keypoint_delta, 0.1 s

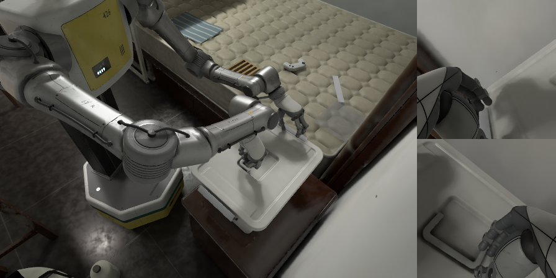R 142 740 488, -25 94 24, 66 34 -66, 23, tips 16 33 133, 25 71 135, 7 71 134, -11 44 71. L 339 755 626, 24 94 -24, -67 34 66, 53, tips 13 -16 134, 25 -85 135, 7 -86 135, -11 -43 71. Base. Camera 993, 1 79 61, 100 -1 0

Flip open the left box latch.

R512532507487489514492498510t500497501i501501501m500501501r500500500 L500503501497501502503498496t499504500i500500500m500500500r500500500 B500500500
